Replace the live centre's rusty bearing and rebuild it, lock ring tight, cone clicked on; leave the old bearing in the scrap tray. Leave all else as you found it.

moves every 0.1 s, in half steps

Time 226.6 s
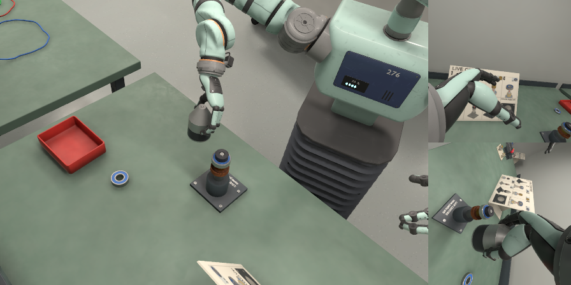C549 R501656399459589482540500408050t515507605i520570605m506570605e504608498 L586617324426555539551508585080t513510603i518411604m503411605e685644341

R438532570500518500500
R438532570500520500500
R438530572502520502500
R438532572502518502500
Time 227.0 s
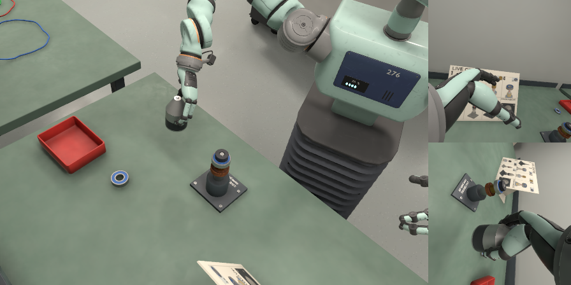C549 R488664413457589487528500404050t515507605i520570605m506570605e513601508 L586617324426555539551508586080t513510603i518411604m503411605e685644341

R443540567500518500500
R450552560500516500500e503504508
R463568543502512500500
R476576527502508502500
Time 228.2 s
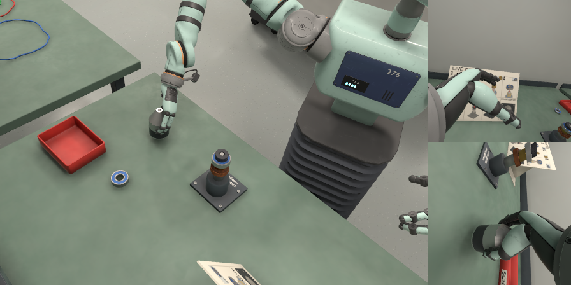C549 R475689427456589493515500401050t515507605i520570605m506570605e510604507 L586617324426555539551508586080t513510603i518411604m503411605e685644341

hold
hold
hold
R504508501502500498500
R502522502501500494500
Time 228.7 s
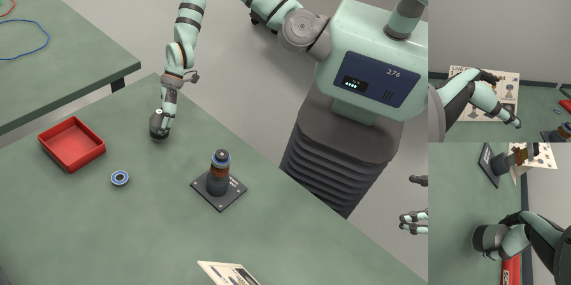C549 R475691427457590494515501401050t515507605i520570605m506570605e509605507 L586617324426555539551508586080t513510603i518411604m503411605e685644341

R502520502501500496500
R504512501t501543486
R506502501
hold
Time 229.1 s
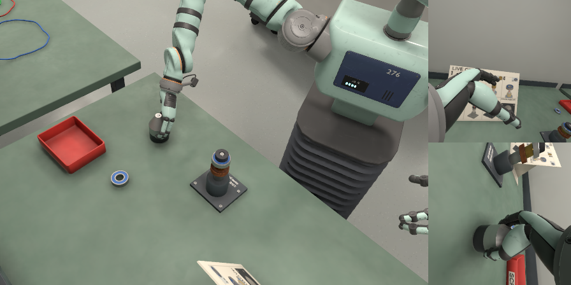C549 R475694427458591494515501401050t513508605i520570605m506570605e508607505 L586617324426555539551508586080t513510603i518411604m503411605e685644341

hold
hold
R504494501
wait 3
R504492501
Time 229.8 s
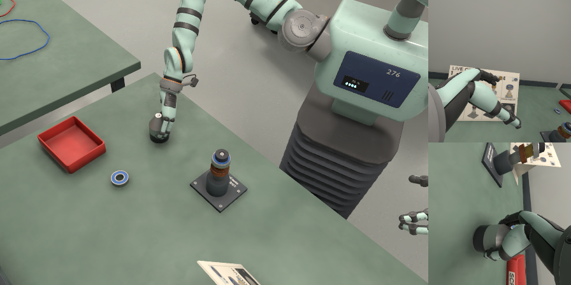C549 R475694427458591494515501401050t513508605i520570605m506570605e508607505 L586617324426555539551508586080t513510603i518411604m503411605e685644341

hold
hold
hold
Rt504541488i499478496
R504498499500502500500t501521497i499489499m500490498
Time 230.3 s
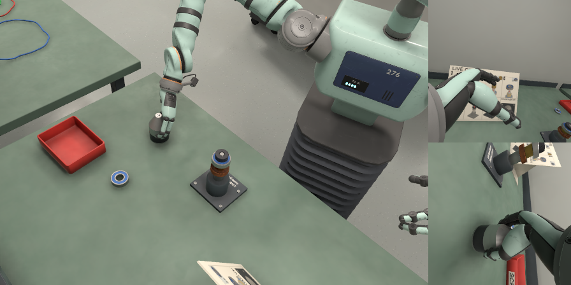C549 R474694427458591495515501401050t514507605i521570605m506570605e508607506 L586617324426555539551508586080t513510603i518411604m503411605e685644341

R504500499500504500500t499500500i499500500m500500501
R504500501500504500500t499499500i499501500m500501500
R502498502500504500500t500499500i500502500m500502500
R500498502500504500500t501499500i500502500m500502500
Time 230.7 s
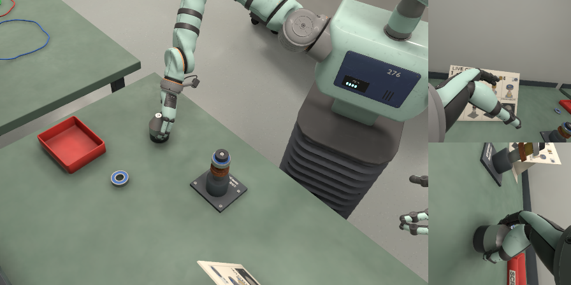C549 R475694427459591496512501401055t512504604i520572605m506572606e508607506 L586617324426555539551508586080t513510603i518411604m503411605e685644341

R502494502500504500500t501498500i500504500m500503500
R504474499500508500500t501493499i500509500m500508500
R504450499498512498500i500509500m500508500
R511426492495520495500t500496500i500504500m500504500
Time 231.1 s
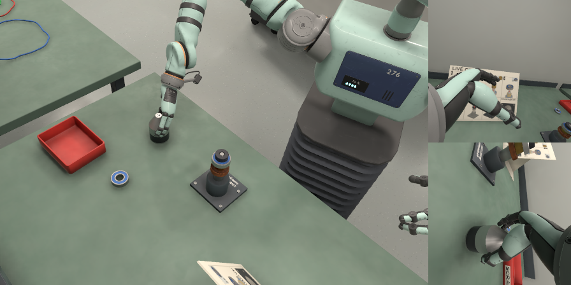C549 R475687427459591498504499400070t513498604i520581606m506580606e509605507 L586617324426555539551508586080t513510603i518411604m503411605e685644341

R519412482492530491500t500500501i500499500
R533414468492540487500
R542422454489548486500t500502500
R551440444490554488500
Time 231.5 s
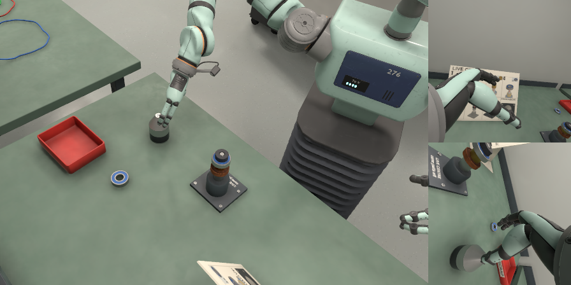C549 R483670419469595503471494404068t513499605i520580606m506580606e512603509 L586617324426555539551508586080t513510603i518411604m503411605e685644341

R556456439490558488500
R559464434489558486500
R561468434489558486500
R561468436490560488500
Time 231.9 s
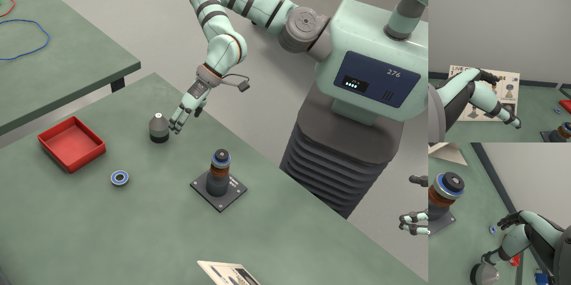C549 R496663404482598507432492427067t513500604i520579606m506580606e501611494 L586617324426555539551508586080t513510603i518411604m503411605e685644341

R559468436490558488500e462534371
R561470434490558488500e481510361
R563472435490558488500
R562476438490556488500
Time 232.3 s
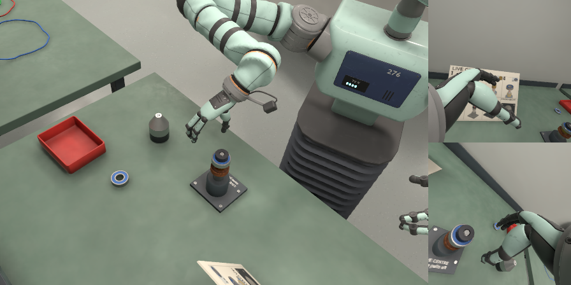C549 R510657389495600504407497464067t513500604i520579606m506580606e496614465 L586617324426555539551508586080t513510603i518411604m503411605e685644341

R557484443490552490500
R538502463493536493500
R518520485495518497500
R506518497
